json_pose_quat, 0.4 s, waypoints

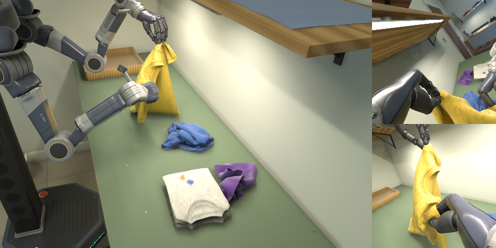R 504 -95 970, -17 73 -66, 93 34 13, 0, tips 14 40 125, 22 50 126, 4 49 127, -13 47 122, -27 49 109. L 600 -26 1166, 28 -39 -87, -52 71 -49, 0, tips 16 -33 124, 21 -47 124, 6 -46 125, -12 -48 122, -27 -49 109. Base. Camera 353 -1200 1563, 25 79 -56, 96 -29 1
{"right": {"position": [0.504, -0.095, 0.970], "rotation": [0.298, -0.502, -0.762, -0.281], "gripper": 0.000, "thumb": [0.014, 0.040, 0.125], "index": [0.022, 0.050, 0.126], "middle": [0.004, 0.049, 0.127], "ring": [-0.013, 0.047, 0.122], "little": [-0.027, 0.049, 0.109]}, "left": {"position": [0.600, -0.026, 1.166], "rotation": [0.077, -0.300, 0.920, -0.239], "gripper": 0.000, "thumb": [0.016, -0.033, 0.124], "index": [0.021, -0.047, 0.124], "middle": [0.006, -0.046, 0.125], "ring": [-0.012, -0.048, 0.122], "little": [-0.027, -0.049, 0.109]}, "base": [0.000, 0.000, 0.000]}

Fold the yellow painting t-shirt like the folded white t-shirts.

{"right": {"position": [0.470, -0.093, 1.006], "rotation": [0.264, -0.527, -0.751, -0.299], "thumb": [0.017, 0.064, 0.114], "index": [0.020, 0.036, 0.119], "middle": [0.005, 0.040, 0.122], "little": [-0.027, 0.050, 0.109]}, "left": {"position": [0.610, -0.024, 1.171], "rotation": [0.082, -0.301, 0.917, -0.248], "thumb": [0.020, -0.067, 0.108], "index": [0.019, -0.028, 0.115], "middle": [0.005, -0.038, 0.120], "ring": [-0.012, -0.047, 0.122]}}
